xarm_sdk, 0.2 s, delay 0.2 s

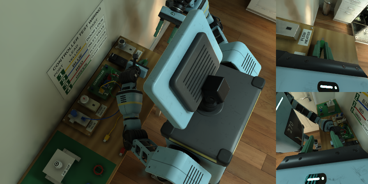R 324 -237 362, 0 85 -52, 100 0 -1, 55. L 413 -250 33, 0 -82 -57, -100 -1 1, 13. Base. Camera 73 425 1421, 19 -34 -92, -87 -50 1
right.set_servo_cartesian([323.7, -237.0, 362.3, -179.0, -58.4, 89.0])
right.set_gripper_position(425)
left.set_servo_cartesian([412.8, -250.3, 32.9, 179.1, -55.2, -88.6])
left.set_gripper_position(101)
base.move(0.0, 0.0, 0.0)

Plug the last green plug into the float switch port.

right.set_servo_cartesian([323.8, -236.4, 362.4, -179.0, -58.4, 89.0])
left.set_servo_cartesian([408.6, -200.0, 112.8, 192.5, -50.4, -102.1])
left.set_gripper_position(1)
base.move(0.1, -0.1, 0.0)
